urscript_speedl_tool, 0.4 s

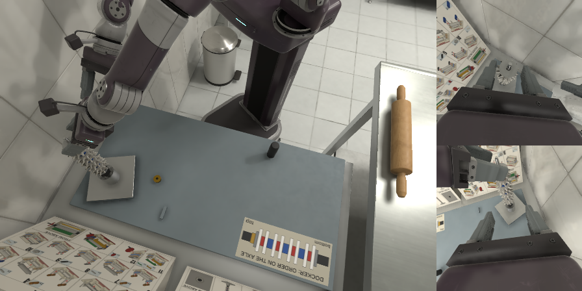R -309 547 387, -31 67 -67, -91 -1 41, 67. L -342 536 266, -73 68 -8, -10 1 100, 53. Base. Camera 849, 1 91 42, 100 -1 0

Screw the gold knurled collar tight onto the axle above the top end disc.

speedl(in_tool([0.000, -0.001, -0.001, 0.00, 0.00, 0.00]), a=5) # right
rq_move(73) # right
speedl(in_tool([-0.087, 0.028, -0.144, 0.00, 0.00, 0.00]), a=5) # left
rq_move(110) # left
set_base([0.000, 0.000, 0.000])
